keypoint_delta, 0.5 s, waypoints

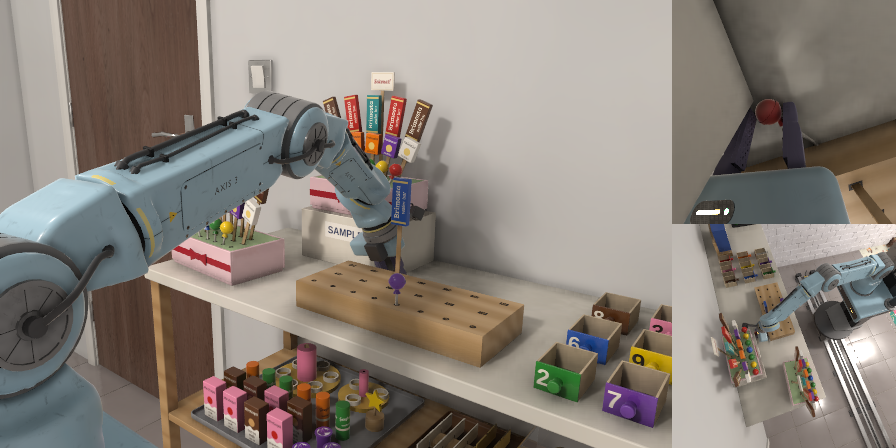R 126 369 1062, 40 91 15, 70 -19 -68, 31. Base. Camera 391, 0 25 97, 100 -1 0

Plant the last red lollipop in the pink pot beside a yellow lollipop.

R500500500509497491491502509 B500500500
